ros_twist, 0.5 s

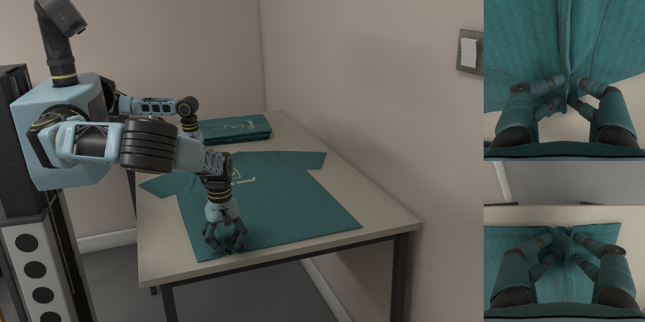R 399 -175 15, 1 0 -100, -99 -11 -1, 28, tips 19 -24 130, 19 21 130, -19 21 130, -19 -21 130. L 334 406 15, 0 0 -100, -99 -11 0, 2, tips 19 13 126, 19 -5 124, -19 -9 125, -19 8 125. Base. Camera 374 -1155 643, 8 92 -38, 99 -12 -9

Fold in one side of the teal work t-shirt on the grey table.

right_twist: {linear: {x: 0.000, y: 0.000, z: 0.000}, angular: {x: 0.00, y: 0.00, z: 0.00}}
right_gripper: {position: 0.025}
right_thumb: {thumb_x: 0.000, thumb_y: 0.019, thumb_z: -0.006}
right_index: {index_x: 0.000, index_y: -0.030, index_z: -0.008}
right_middle: {middle_x: 0.000, middle_y: -0.028, middle_z: -0.008}
right_ring: {ring_x: 0.000, ring_y: 0.029, ring_z: -0.008}
left_twist: {linear: {x: 0.000, y: 0.000, z: 0.000}, angular: {x: 0.00, y: 0.00, z: 0.00}}
left_gripper: {position: 0.007}
left_thumb: {thumb_x: 0.000, thumb_y: 0.033, thumb_z: 0.020}
left_index: {index_x: 0.000, index_y: -0.051, index_z: 0.035}
left_middle: {middle_x: 0.000, middle_y: -0.051, middle_z: 0.035}
left_ring: {ring_x: 0.000, ring_y: 0.050, ring_z: 0.035}
cmd_vel: {linear: {x: 0.000, y: 0.000}, angular: {z: 0.000}}
